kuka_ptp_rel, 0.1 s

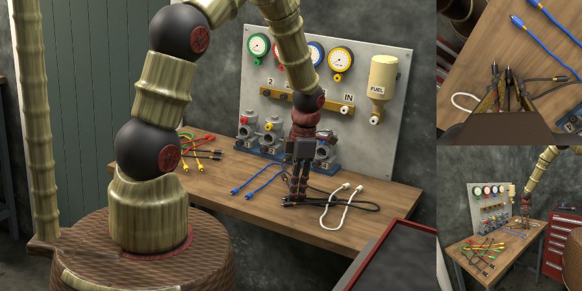R joints 33 21 29 98 2 33 -143, 475 -282 22, -2 4 -100, 95 31 -1, 20. Torso joints 241. Base. Camera -915 -298 746, 91 15 -39, 18 -98 3

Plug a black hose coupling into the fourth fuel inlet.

GRIP(0.1)
